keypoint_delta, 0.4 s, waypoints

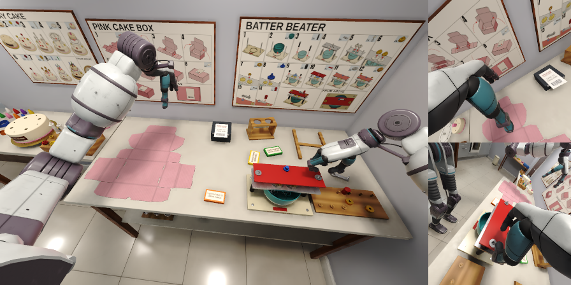R 410 535 352, 0 100 0, -99 0 11, 19, tips 24 30 134, 25 86 135, 9 54 92. L -199 400 664, 0 100 0, -12 0 -99, 119, tips 21 13 152, 30 -130 154, 6 -130 154. Base. Camera 748, 0 73 68, 100 0 0

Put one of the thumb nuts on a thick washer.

R500500500545500495455500505t500471520i503534519m498529549 L500500500 B500500500
